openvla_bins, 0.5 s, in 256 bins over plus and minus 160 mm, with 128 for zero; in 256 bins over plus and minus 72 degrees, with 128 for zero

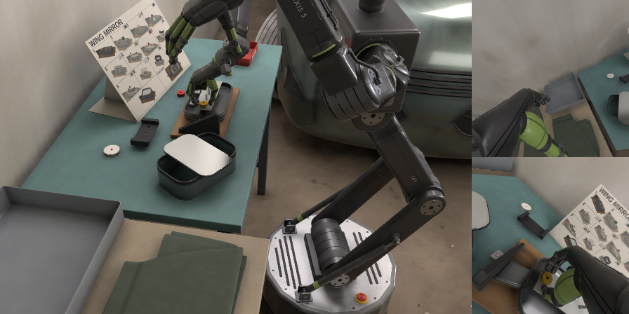R -105 -180 1625, 0 77 63, -100 -6 8, 29, tips 15 25 124, 24 69 125, 7 69 125, -10 40 65, -21 39 59. L -56 -195 929, -1 77 64, 100 -5 7, 96, tips 15 12 123, 21 -106 124, 4 -106 125, -13 -107 122, -28 -104 102. Base. Camera 1791, 1 -77 -63

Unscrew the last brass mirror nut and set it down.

128 124 123 128 209 196 79 128 127 128 128 128 128 128 128 128 128 128 129 128 128 128 128 129 128 128 128 128 255 128 128 128 128 128 128 128 128 128 128 128 128 128 128 128 128 128 128
